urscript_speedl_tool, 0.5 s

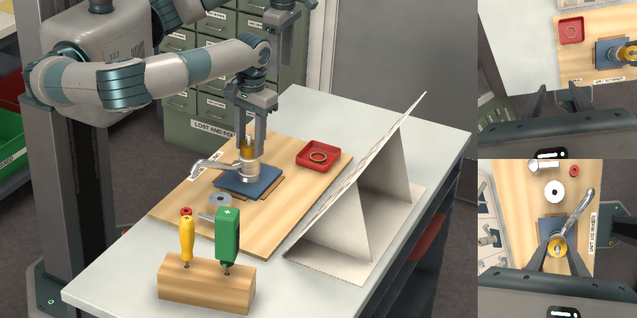R 40 1040 1631, 0 100 0, -75 0 66, 47. L 119 940 1873, 0 100 0, -49 0 -87, 58. Camera 1150, 1 55 83, 100 -1 0

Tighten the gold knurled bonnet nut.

speedl(in_tool([-0.001, 0.001, 0.000, 0.00, 0.00, 2.09]), a=5) # right
rq_move(182) # right
speedl(in_tool([0.000, 0.000, 0.000, 0.00, 0.00, 0.00]), a=5) # left
rq_move(139) # left
